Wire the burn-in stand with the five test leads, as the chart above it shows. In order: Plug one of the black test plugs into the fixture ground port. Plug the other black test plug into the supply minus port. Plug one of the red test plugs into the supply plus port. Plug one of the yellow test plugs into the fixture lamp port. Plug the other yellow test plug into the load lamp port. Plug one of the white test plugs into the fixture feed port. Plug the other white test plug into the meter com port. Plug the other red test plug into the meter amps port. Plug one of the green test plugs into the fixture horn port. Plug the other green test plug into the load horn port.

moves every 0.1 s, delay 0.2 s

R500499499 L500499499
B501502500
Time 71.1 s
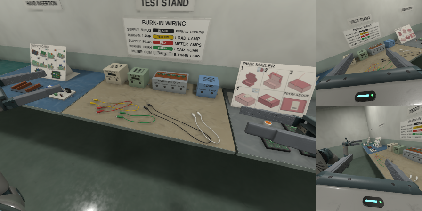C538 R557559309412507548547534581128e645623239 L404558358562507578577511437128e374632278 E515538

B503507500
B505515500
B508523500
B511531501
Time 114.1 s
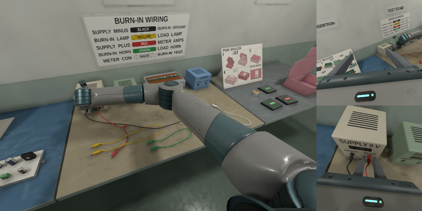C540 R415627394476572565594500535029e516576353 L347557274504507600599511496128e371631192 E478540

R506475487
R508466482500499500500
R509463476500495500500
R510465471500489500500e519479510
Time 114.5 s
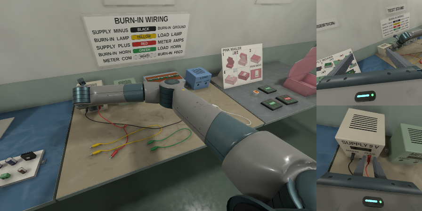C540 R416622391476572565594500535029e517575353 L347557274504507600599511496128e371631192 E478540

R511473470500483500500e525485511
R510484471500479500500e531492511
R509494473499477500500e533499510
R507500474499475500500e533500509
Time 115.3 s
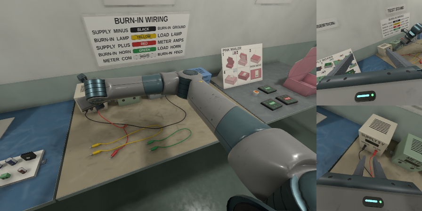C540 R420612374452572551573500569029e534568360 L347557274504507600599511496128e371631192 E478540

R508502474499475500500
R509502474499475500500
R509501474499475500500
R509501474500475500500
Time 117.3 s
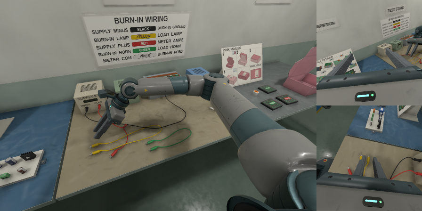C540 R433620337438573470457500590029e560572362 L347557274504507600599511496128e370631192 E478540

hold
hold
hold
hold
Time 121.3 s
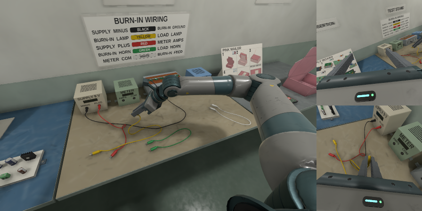C540 R473619372433572519527500596012e603569352 L347557274504507600599511496128e370631192 E478540

R560498544501526499500e531500481
R560499544501526500500e527498482
R561499544500526500500
R561499544500526500500
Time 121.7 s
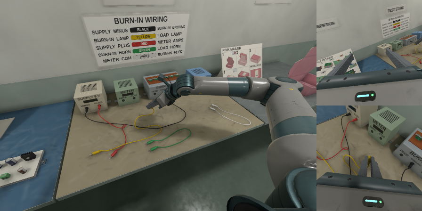C540 R492618386441572537554500584012e615569345 L347557274504507600599511496128e370631192 E478540

R561499544500526500500
R560499543500526499500
R557501543500525499500e510500492
R553504544501523499500e506500495
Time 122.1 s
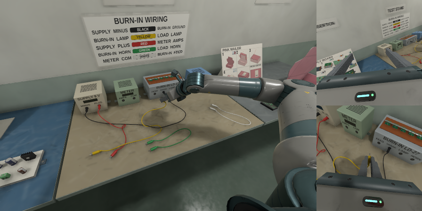C540 R511618401455572552576500565012e623568340 L347557274504507600599511496128e370631192 E478540

R543510544501520500500e498502501
R532515543501516500500
R516518538500511500500
R504518531
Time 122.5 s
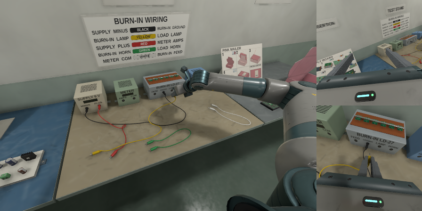C540 R529620415470572562590500543012e626568338 L347557274504507600599511496128e370632192 E478540

R496514524
R495508517
R496503510501500500500
hold
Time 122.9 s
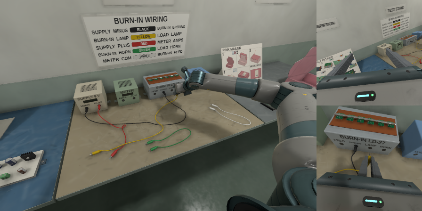C540 R532626427476573564594500535012e622571340 L347557274504507600599511496128e370631192 E478540

hold
hold
hold
hold
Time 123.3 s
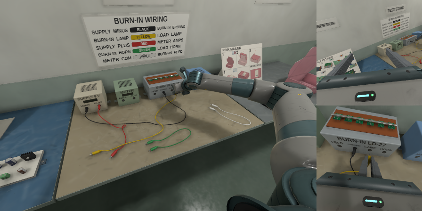C540 R531627429476572565594500535012e620572342 L347557274504507600599511496128e370631192 E478540

hold
R498499504
R496499508
R494499511
R495499512
R496499512501500500500
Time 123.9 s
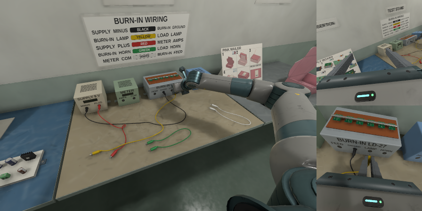C540 R530627431476572565594500535012e619572342 L347557274504507600599511496128e370631192 E478540

R496499513
R495499513
R495499513
R496499511
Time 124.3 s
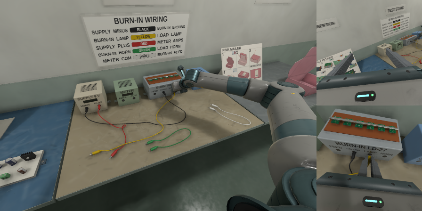C540 R529627435476572565594500535012e616572344 L347557274504507600599511496128e370631192 E478540

R497499509
R499499504
R500498500
R501498499
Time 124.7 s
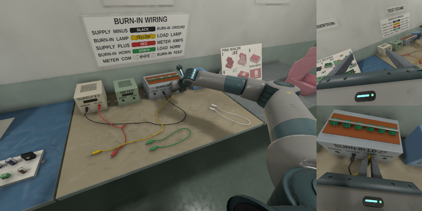C540 R528627437477573564594500535012e614572346 L346557274504507600599511496128e370631192 E478540

R501498497e504496498
Re502497499
hold
hold
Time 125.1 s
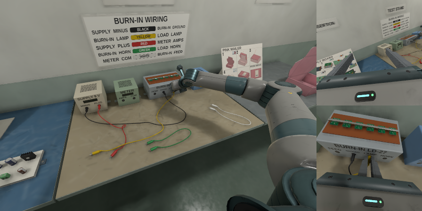C540 R528627436477572565594499535012e614572345 L347557274504507600599511496128e370631192 E478540

hold
R500498498500500500517
hold
R501498498
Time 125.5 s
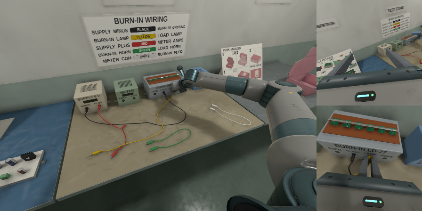C540 R528627436476572565594499534014e615572345 L347557274504507600599511496128e370632191 E478540

hold
R501498498
R502491495
R504481490
R504470483500499501500
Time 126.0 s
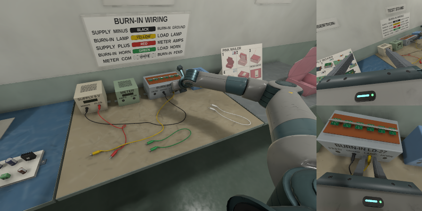C540 R528627436477572565594499534029e615572345 L347557274504507600599511496128e370632192 E478540

R502463476500497501500
R491464465500492500500
R480469457500487500500
R465479451500481500500e505491497
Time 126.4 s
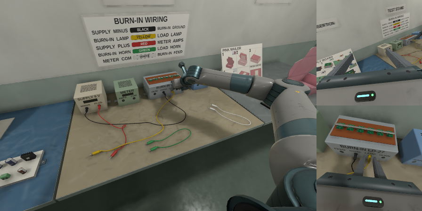C540 R529620431475572565594500535029e618569343 L347557274504507600599511496128e370632192 E478540

R457490449499477500500e500495500
R451497448499475500500e496498503
R449501447499474500500e491500506
R449502447499475500500e489499508
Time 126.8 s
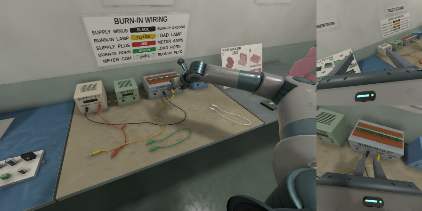C540 R520611417465572560586500551029e621566341 L347557274504507600599511496128e370632192 E478540

R449502447500475500500
R450502447500475500500
R449501447500474500500
R450501446499474500500
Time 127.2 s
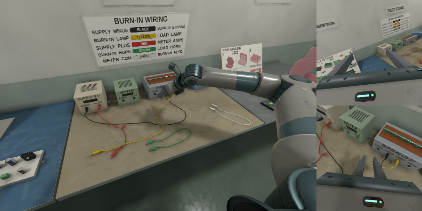C540 R504612400450573547568500573029e619565343 L347557274504507600599511496128e370631192 E478540

R450501446499474500500e476502515
R451502446499474500500e473501516
R452502446499474500500e469500517
R452501446499475500500e464500518
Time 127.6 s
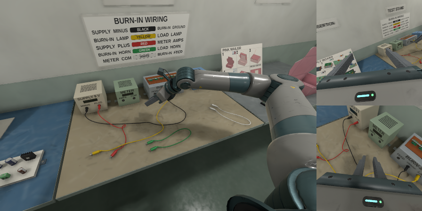C540 R487613383439573531545499589029e612567348 L347557274504507600599511496128e370631192 E478540

R453501446499475500500e461500518
R453501446500475500500
R454502446500474500500
R454502446500474500500
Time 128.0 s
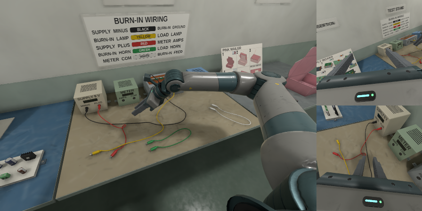C540 R471613366433573512518500598029e601566353 L347557274504507600599511496128e370631192 E478540

R454502446499475500500
R455502447499475500500
R457503449500476500500e444506511
R461505453500478500500e447507508
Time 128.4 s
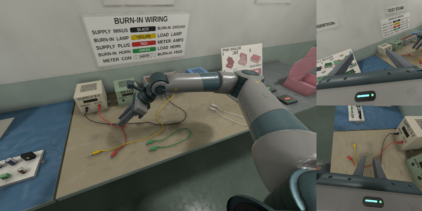C540 R456614349432573493489500599029e586568359 L347557274504507600599511496128e370631192 E478540

R466509458500480500500e453506506
R474514467500485501500e464510503
R482519477500489501500e473515500
R491519487
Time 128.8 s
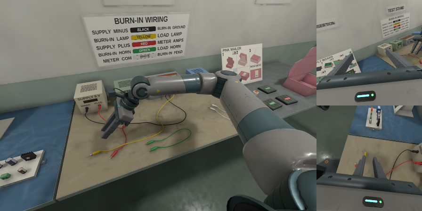C540 R442616333437574475464500593029e569570362 L347558274504507600599511496128e371631192 E478540

R497517494
R500511498
R501505499500500500500
hold
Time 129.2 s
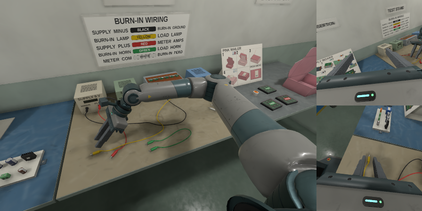C540 R438623327439573469455500589029e563574362 L347558274504507600599511496128e371632192 E478540

hold
hold
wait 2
R496508498
R491516496500501500500
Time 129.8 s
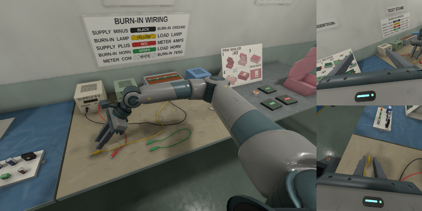C540 R437624327439573469455500589029e562575361 L347558274504507600599511496128e371632192 E478540

R487526494
R487529494
R490527496
R495522497
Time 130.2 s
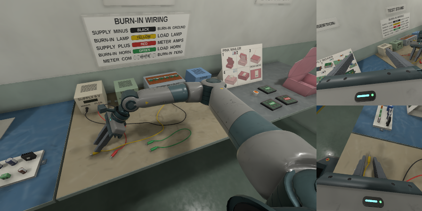C540 R434630326439573470456501590029e560578361 L347558274504507600599511496128e371632192 E478540

R499513499
hold
hold
hold
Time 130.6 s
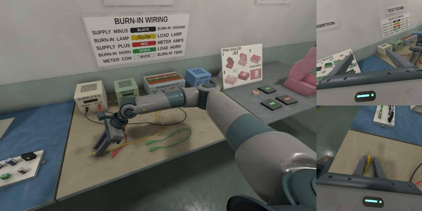C540 R432637325439573470456501590029e557583360 L347558274504507600599511496128e371632192 E478540

R501499500501500500471
hold
hold
R501499499
hold
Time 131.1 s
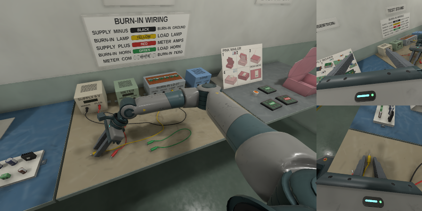C540 R432637325439574470456500590029e557583360 L347558274504507600599511496128e371632192 E478540

hold
hold
hold
hold
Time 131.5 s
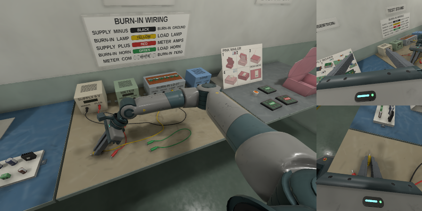C540 R432637325439574470456500590012e557583360 L347558274504507600599511496128e371632192 E478540

hold
R501489500
R502478500
R504465502500501501500e504478505
R510460505500503500500
R522460514500506500500
R535465523500510500500
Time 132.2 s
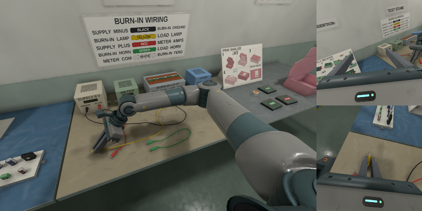C540 R432632326439574471456500590012e557580361 L347558274504507600599511496128e371632192 E478540

R547476532500513500500
R555487538499515500500
R559495540499516500500e566495488
R560498541500517500500e567494485
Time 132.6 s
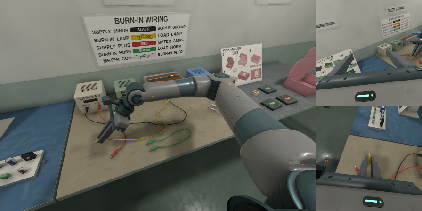C540 R441620332436574477465499594012e568572362 L347557274504507600599511496128e371631192 E478540

R560499541500517500500e566492482
R560499541500517500500
R561499542500517500500
R561499542500517500500
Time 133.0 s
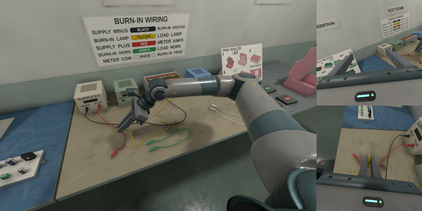C540 R460619345433573489483500599012e590570357 L347557274504507600599511496128e370631192 E478540

R561499542500517500500
R561499541500517500500e551493470
R561499542500517500500
R561499542500517499500
